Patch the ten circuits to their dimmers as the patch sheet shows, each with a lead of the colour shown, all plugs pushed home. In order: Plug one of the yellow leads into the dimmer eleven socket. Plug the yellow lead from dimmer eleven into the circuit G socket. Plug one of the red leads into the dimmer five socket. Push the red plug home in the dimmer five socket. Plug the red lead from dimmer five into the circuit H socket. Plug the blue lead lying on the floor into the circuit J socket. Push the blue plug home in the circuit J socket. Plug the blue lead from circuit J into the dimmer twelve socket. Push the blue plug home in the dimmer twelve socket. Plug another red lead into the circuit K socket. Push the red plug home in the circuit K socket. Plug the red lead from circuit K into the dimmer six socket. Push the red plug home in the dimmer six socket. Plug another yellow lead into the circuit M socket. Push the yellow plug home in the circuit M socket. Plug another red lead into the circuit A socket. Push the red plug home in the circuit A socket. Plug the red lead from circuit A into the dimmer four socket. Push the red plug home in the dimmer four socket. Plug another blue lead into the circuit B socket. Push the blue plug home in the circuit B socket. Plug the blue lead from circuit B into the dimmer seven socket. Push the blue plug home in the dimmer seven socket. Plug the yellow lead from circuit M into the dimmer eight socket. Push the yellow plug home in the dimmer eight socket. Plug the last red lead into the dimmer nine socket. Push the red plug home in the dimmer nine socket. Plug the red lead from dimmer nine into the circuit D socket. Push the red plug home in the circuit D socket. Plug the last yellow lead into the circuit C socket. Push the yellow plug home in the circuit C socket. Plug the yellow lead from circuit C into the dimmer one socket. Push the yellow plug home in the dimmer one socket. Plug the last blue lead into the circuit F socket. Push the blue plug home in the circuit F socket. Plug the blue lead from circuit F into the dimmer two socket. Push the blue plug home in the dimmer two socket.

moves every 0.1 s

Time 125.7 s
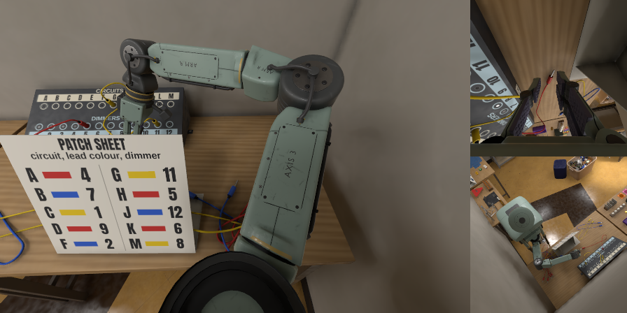C547 R424592353461591486496483402029e530537324 E498547

R505525502500503499500
R502517501
R501509500
R500504500
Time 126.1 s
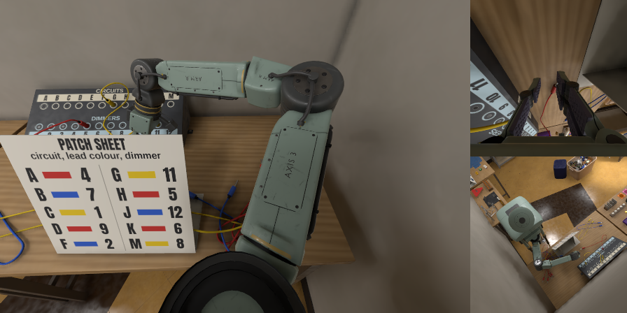C547 R425600354461591487493482402029e531540324 E498547

R500501500
R500500500
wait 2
R500499500499499501500
R499497499499497501500
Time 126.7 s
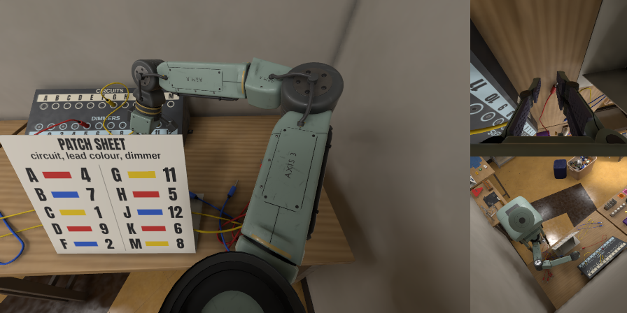C547 R425600354461591486494482402029e531540324 E498547

R498495497501496497500
R496494494503496490500e480489503
R494494492503494483500e466492508
R492494491502491479500e456500513
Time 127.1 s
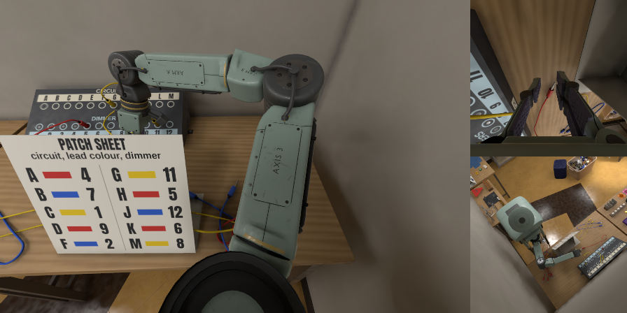C547 R424597351479597485500485401029e523537326 E498547

R489494488497490478500e447505515
R486494486493489482500e447505511
R483495486494485494500e466508507
R482496487495481507500
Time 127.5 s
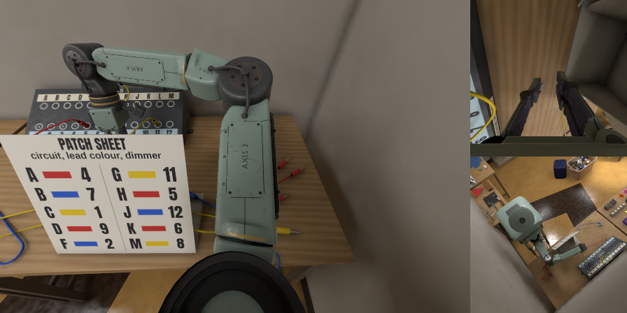C547 R417595346499597476517477404029e504540331 E498547

R485496491498480516500
R486498495502481519500
R487499497505482520500
R487499497507482520500
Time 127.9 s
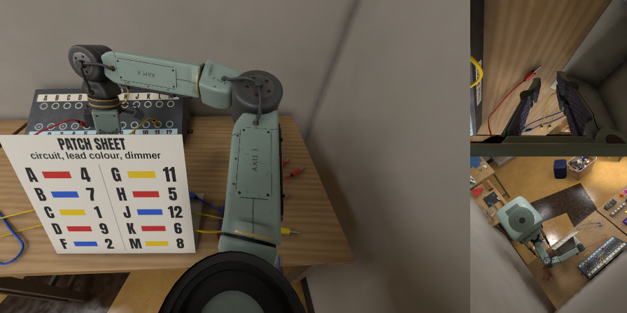C547 R412594343482595477545487412029e509547333 E498547

R488499498508481519500
R489499499509481518500
R489500500511482517500
R489500500512481516500e512513501
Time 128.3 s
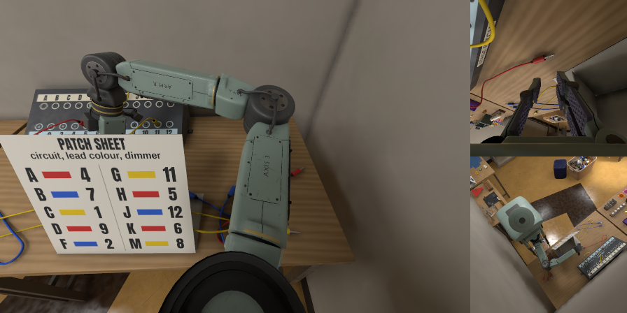C547 R406594343460590483571519432029e516554334 E498547

R490500501513480514500
R490500501514479512500
R491501502515479510500
R491501502515479508500
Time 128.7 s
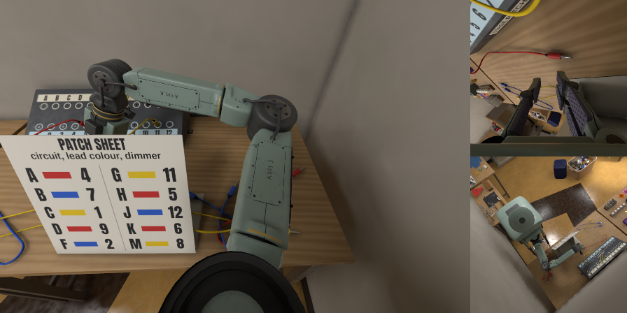C547 R402594344450586488583543464029e519560335 E498547

R491501502515479506500
R491502502516478504500
R492502502516478502500
R493502502516478501500
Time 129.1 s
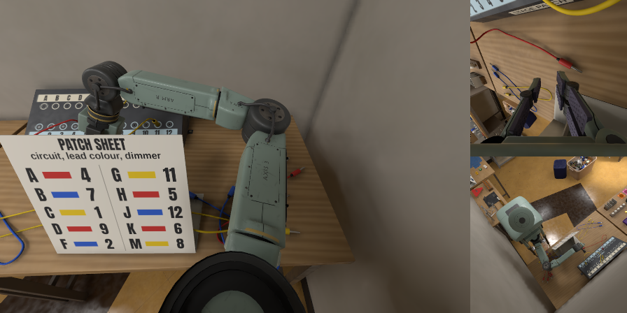C547 R398595344449586491586551504029e516563336 E498547

R493501503516478499500
R493501503517477498500
R493502503516477496500
R494503503515478495500
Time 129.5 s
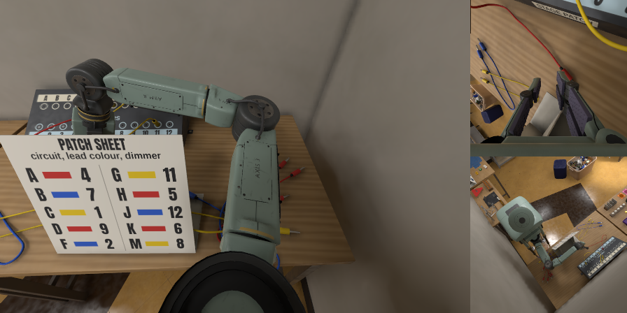C547 R395595346455589495581543541029e510561337 E498547

R494503503515478495500
R494502503515478495500
R494502504515478494500
R494503504514478494500
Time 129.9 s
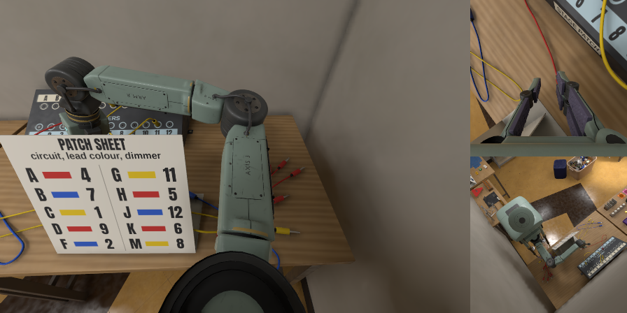C547 R393596347463593502564524573029e503558337 E498547

R494504503513478493500
R495504503512481494500
R495504502510484495500
R496505502507488496500
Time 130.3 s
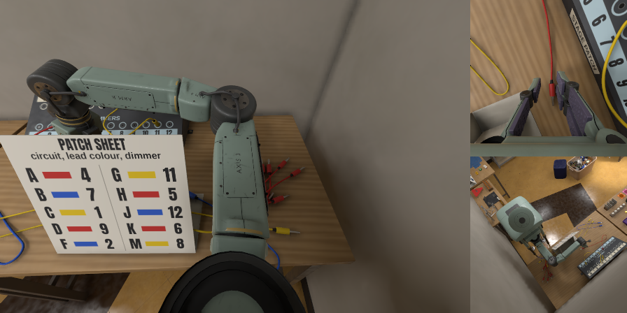C547 R390598349471595509539503592029e497556337 E498547

R497505502504493497500
R498505502502496498500
hold
R500502500
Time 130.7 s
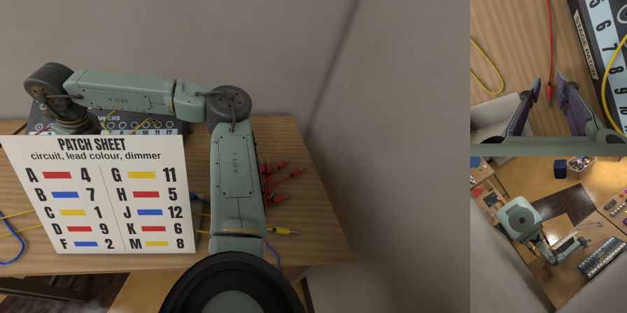C547 R389600349473596510533499594029e495555337 E498547

hold
hold
hold
R503506498503500499500
R506512497506499498500
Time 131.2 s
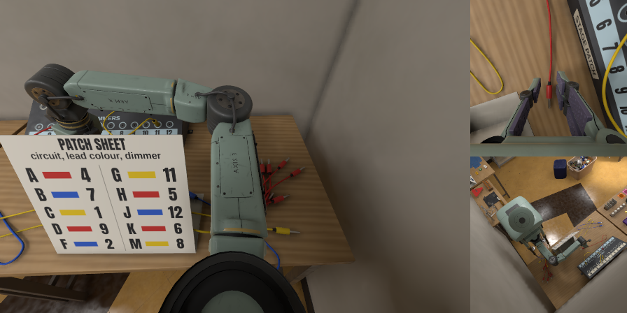C547 R390601349473596512533498594029e495555337 E498547

R507517497509499498500
R508521498510500497500
R508524498506500498500e503505501
R506524498502500499500e504510502
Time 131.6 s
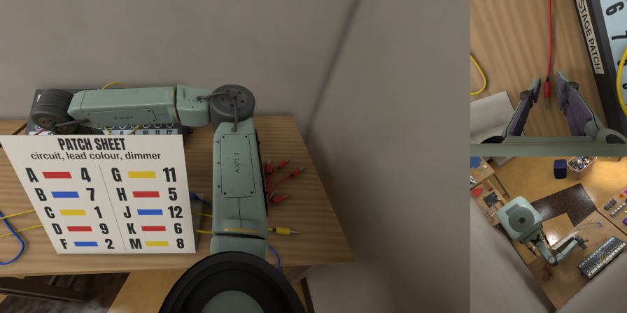C547 R393610348477594523532485593029e498556337 E498547

R504519498e503509502
R503512499e503508502
R501505499e502504501
hold
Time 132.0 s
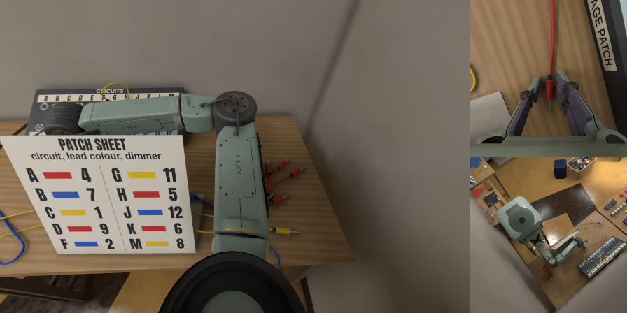C547 R394616347477594524533485593029e499559337 E498547

hold
R501503501500500499471
hold
hold
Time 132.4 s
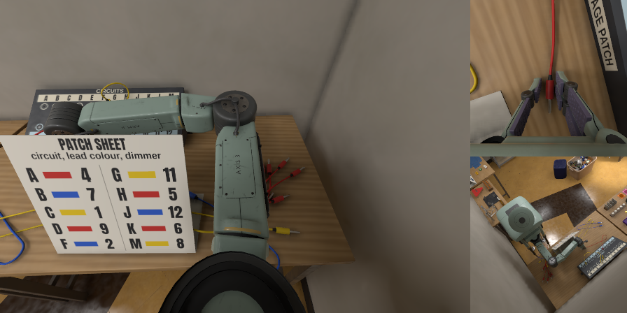C547 R394616347477594523532485593023e499559337 E498547

hold
R500502501
hold
hold
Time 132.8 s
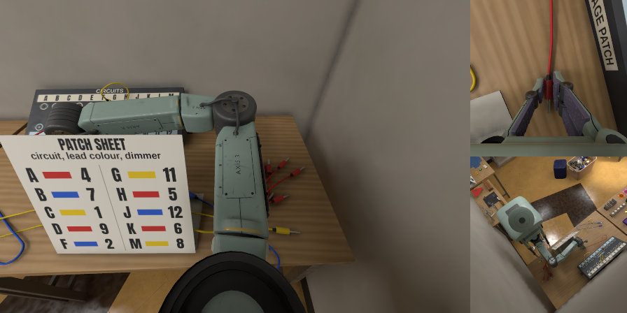C547 R394616347477594523532485593015e499559337 E498547

hold
hold
hold
R507495502
R515488503500501500500
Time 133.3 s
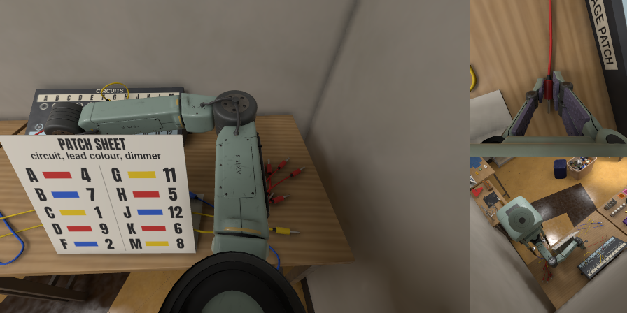C547 R396615347477595524532484593015e500558337 E498547

R525484505500508501500
R532484507499517501500
R532488506498524501500
R528493504498528500500
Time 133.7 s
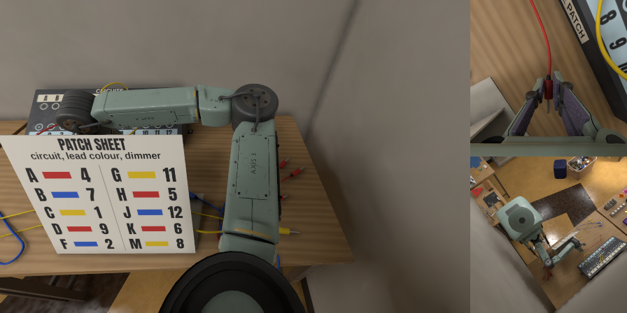C547 R408609350481594527553487583015e510554335 E498547

R523496503498530500500
R522497502498532500500
R520498501498531501500
R519499500498532501500
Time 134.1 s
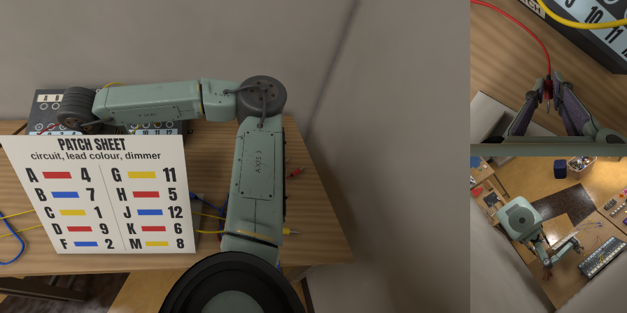C547 R418607350494595530585489551015e512549333 E498547

R517499499498531501500
R516499498498532501500
R515500497498531501500
R513501497498531501500
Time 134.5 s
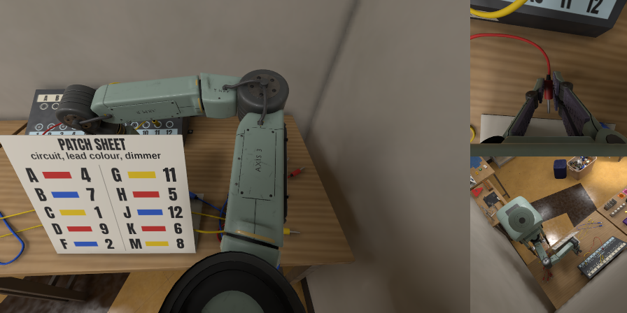C547 R425607349506596527600492506015e512546332 E498547

R512501496498532501500
R509502495498531501500
R507502495498532501500
R506502495498532501500
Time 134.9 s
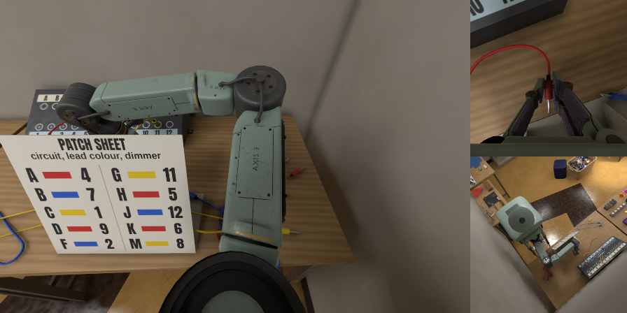C547 R429608347516597519591493459015e510544332 E498547

R504502495498531501500e495502501
R502503495498531501500
R500504495498531501500
R498503495498531501500
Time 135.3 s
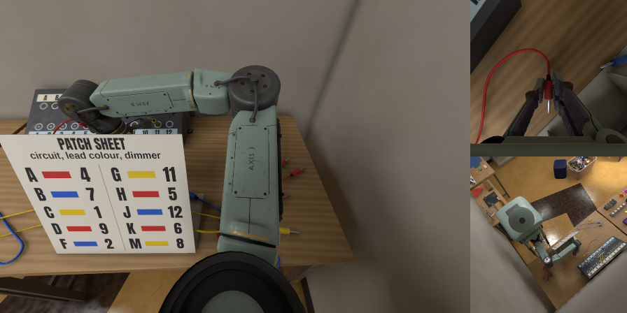C547 R431609345520598507562493422015e508544332 E498547

R495504494498531501500
R492506495498529501500
R488509496499523501500
R486511496499516501500
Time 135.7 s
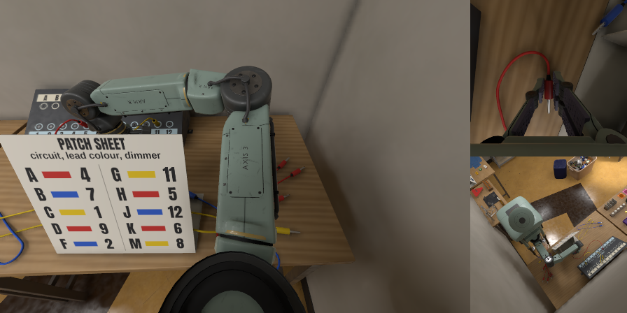C547 R427612343520598496524491403015e504545333 E498547

R489510497
R494508499500502501513
R498504500
R499501500500500500500
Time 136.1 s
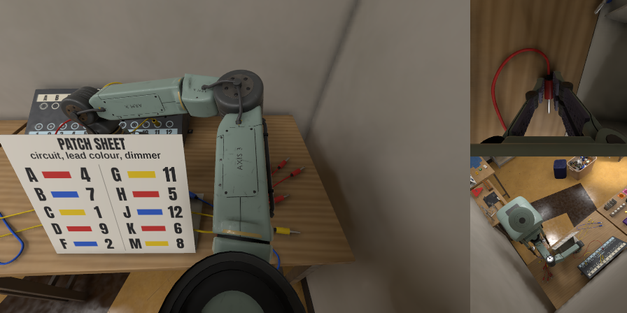C547 R424615342519598494517491402015e502547334 E498547

hold
hold
hold
hold
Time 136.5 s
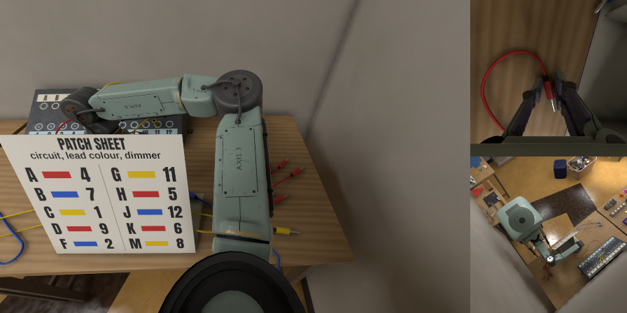C547 R424615342519598494517491402022e501547334 E498547

hold
R500499500
R501493500
R502487501500500501500
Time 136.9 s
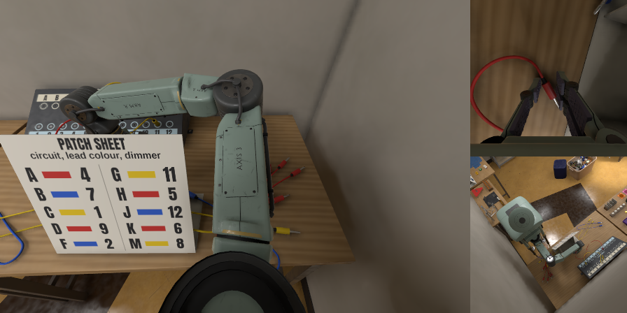C547 R424615342519598494518491402028e501546334 E498547

R503483501498501507500
R504482502495502513500
R505485502494502516500e537513500
R506489502494503517500e539517499
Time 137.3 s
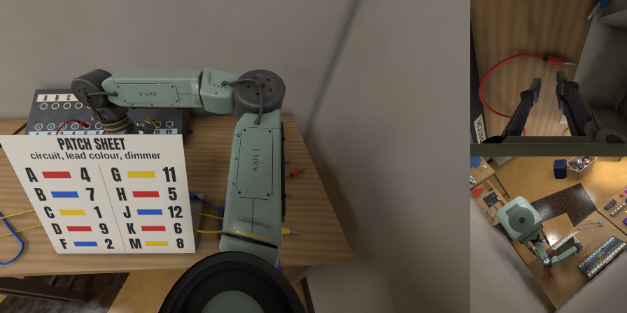C547 R425607343502599489517488402028e513548333 E498547

R506490502494503518500
R507490502494502518500
R508492503494502516500
R508493503495502514500
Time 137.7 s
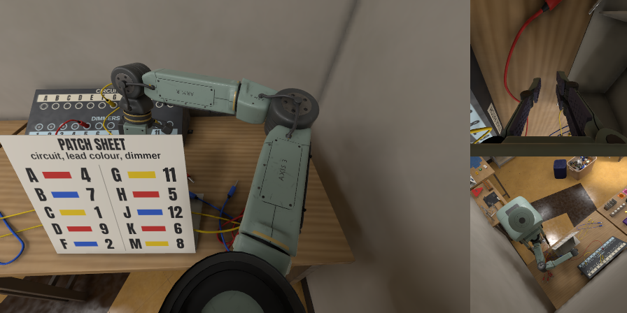C547 R428603344476595481517485403028e529556331 E498547

R507494502496501509500
R507495502498501505500
R505497502499500502500
hold
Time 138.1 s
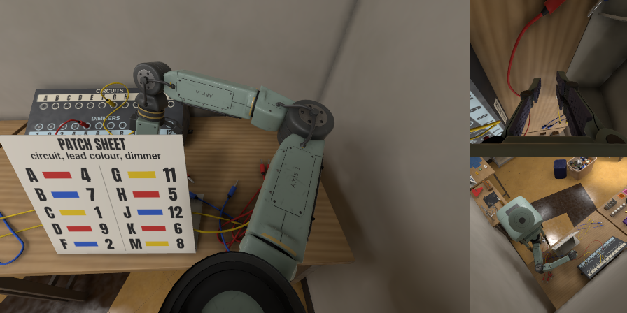C547 R431600345466591478517483403028e536560328 E498547

hold
hold
R502499500500499500500
R504497500501497500500
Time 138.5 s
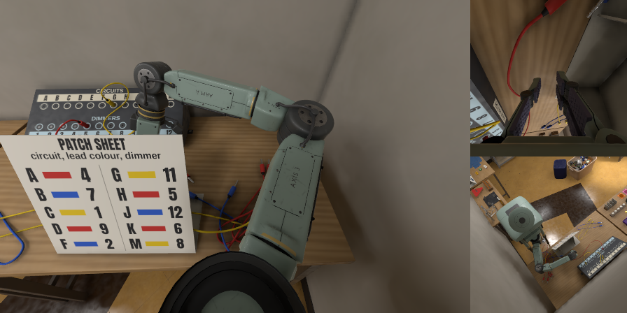C547 R432600345466591478518483403028e536560328 E498547

R506496500502492499500
R507495500504487498500
R507495500505481498500
R507495499505477498500
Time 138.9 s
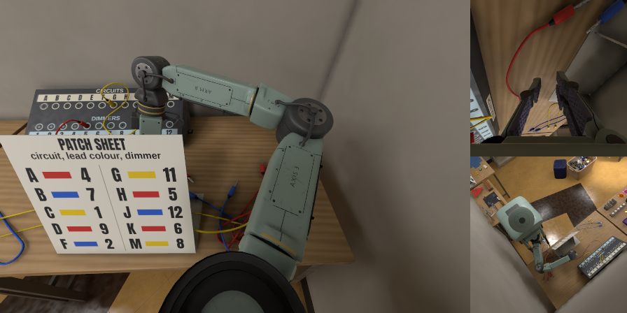C547 R435598345473593477536487408028e535559329 E498547

R506495499505475499500e489502505
R506495499505473499500e489502505
R506496499503473500500e489503505
R505495499502473501500e489504505
